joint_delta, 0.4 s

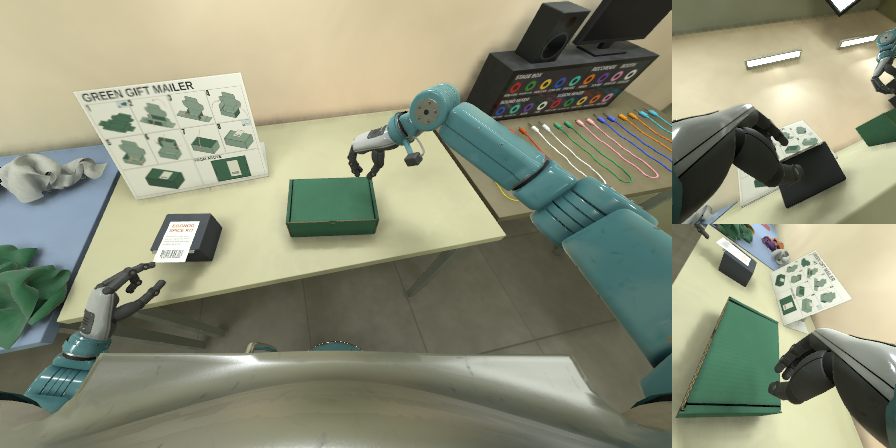R joints 68 27 -60 84 73 -65 -19, 555 -72 152, 3 1 -100, 43 90 2, 15, tips 15 32 125, 21 62 126, 4 62 125. L joints -41 35 17 92 5 56 46, 306 412 77, 82 -40 -42, -47 -4 -88, 23, tips 15 -21 124, 15 -73 126, 6 -44 74. Torso joints 324. Base. Head 0 57. Camera 132 0 566, 54 0 -84, 0 -100 0

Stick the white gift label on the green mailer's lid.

R500500500500500500500499t500500500i500500500m500500500 L530495484517498457491491t500493499i501509499m500500499 B500500500
